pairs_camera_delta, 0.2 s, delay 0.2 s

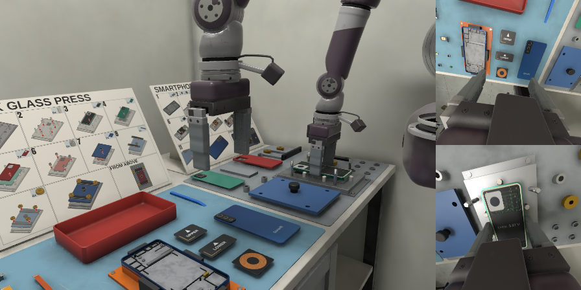R 285 59 856, 0 96 28, 66 -21 72, 72. L 8 15 524, 3 97 26, 65 -22 73, 94. Base. Camera 322, -4 -97 -25

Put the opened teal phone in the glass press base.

R: position x=+1 y=+10 z=+2 grip=-6 | L: position x=+0 y=+0 z=+0 | base forward=+0 left=+0 turn_left=+0.0
